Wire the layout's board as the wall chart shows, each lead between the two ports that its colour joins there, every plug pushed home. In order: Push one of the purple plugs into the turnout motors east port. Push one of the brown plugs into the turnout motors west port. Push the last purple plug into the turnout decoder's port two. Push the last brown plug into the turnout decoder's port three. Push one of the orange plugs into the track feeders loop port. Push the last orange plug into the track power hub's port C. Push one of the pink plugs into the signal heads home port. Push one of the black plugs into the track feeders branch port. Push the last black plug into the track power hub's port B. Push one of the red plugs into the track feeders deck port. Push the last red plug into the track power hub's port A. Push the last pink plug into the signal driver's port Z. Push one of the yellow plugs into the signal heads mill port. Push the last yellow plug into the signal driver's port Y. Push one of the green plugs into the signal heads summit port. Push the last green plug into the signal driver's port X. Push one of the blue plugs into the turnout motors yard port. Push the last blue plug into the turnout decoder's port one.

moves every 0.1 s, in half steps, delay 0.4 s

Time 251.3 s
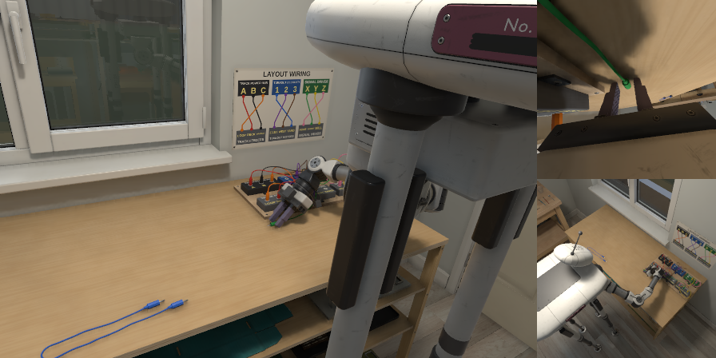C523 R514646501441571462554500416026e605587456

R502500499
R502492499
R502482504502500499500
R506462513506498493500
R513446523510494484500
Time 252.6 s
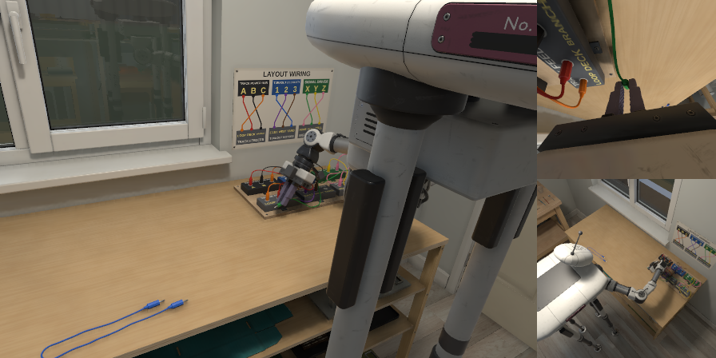C523 R519630511461587470561500421011e603569463

R551468600528488471500e458456520
R553472603527488472500e455462517
R554476605527490474500
R553482603529490473500
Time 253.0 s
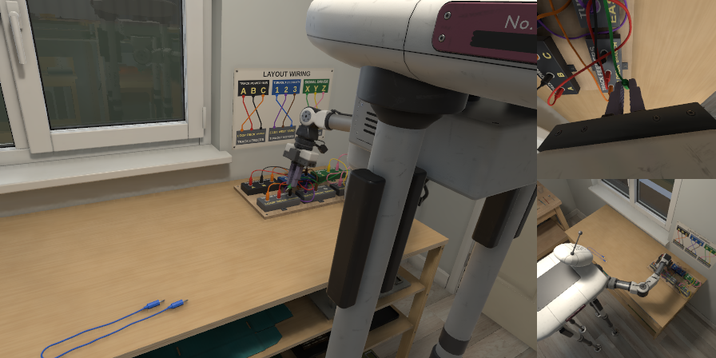C523 R528621528482597484567500426011e596555468

R553488603532488474500
R552494602532488474500e460492514
R550502598530488475500
R548506592531488477500
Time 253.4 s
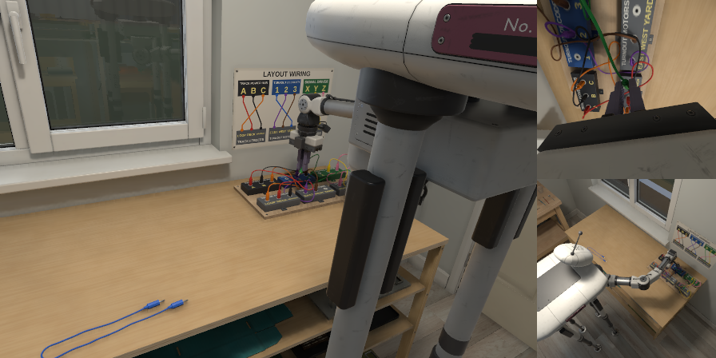C523 R539615549502600501573500431011e586548473

R544514585533488476500
R541520578534488478500
R534528568534488478500
R532536560532488478500
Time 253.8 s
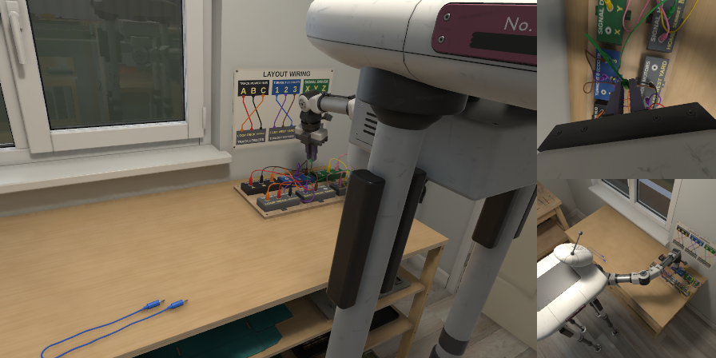C523 R549612570519596523578500438011e577547476

R524542546531490481500e500524500
R516544534528492485500e501524502
R509544520518494492500e498520501
R505540511509496496500e496522500
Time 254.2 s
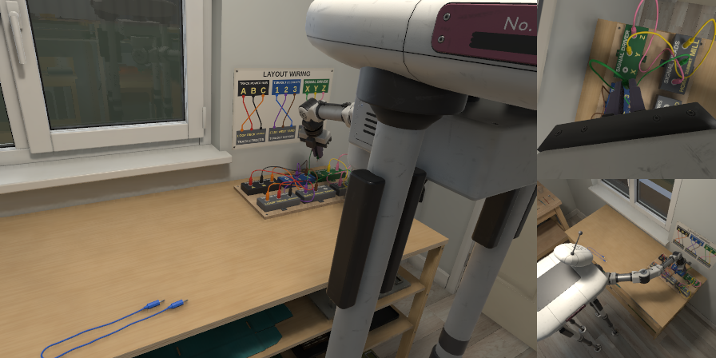C523 R558615586530584545583500444011e574551477

R502526504
R500516500
hold
hold
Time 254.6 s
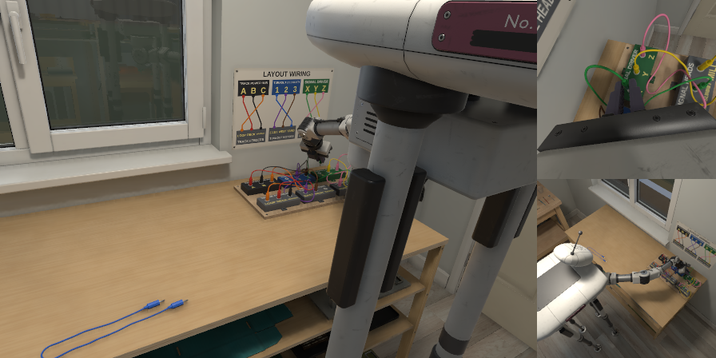C523 R561623593536571561586500449011e573556477

hold
hold
hold
R502510499501500497500
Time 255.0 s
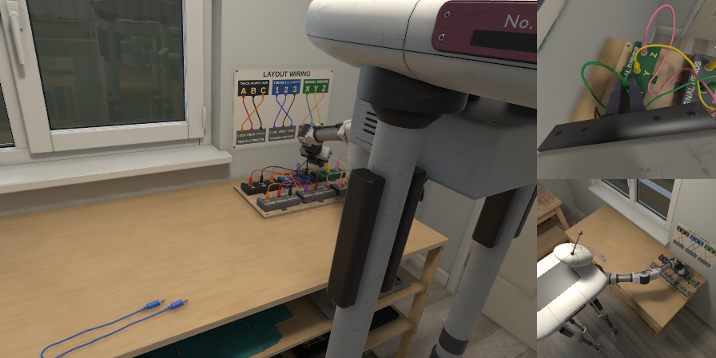C523 R562627594536570562586500450011e572559477

R501518497
R499520498
R500514500
R500510500
R500508500
R500506500
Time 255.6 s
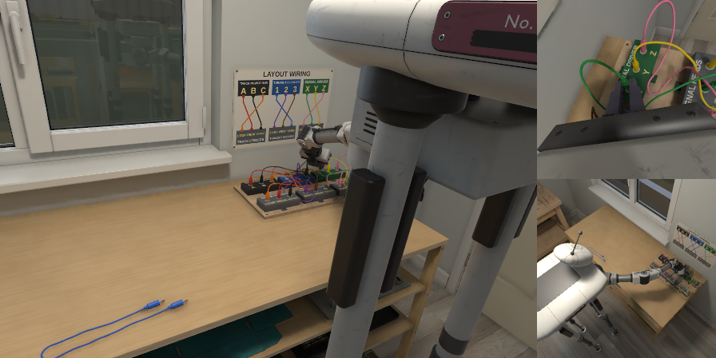C523 R562629594537569562586499450011e572560477

hold
hold
R500508500
R501514502
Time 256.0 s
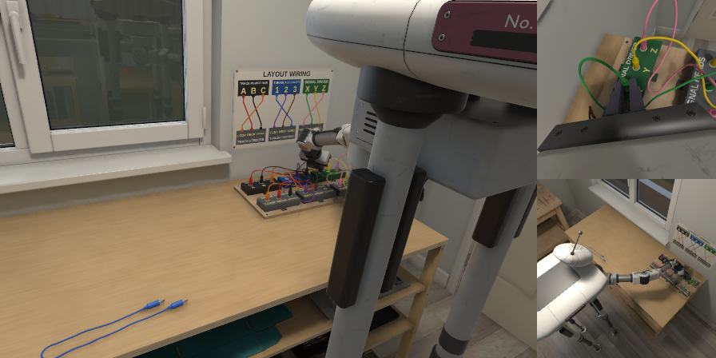C523 R562631594537569562586499450011e571561477

R503518501
R504522503
R504528503
R504534503
R501536502
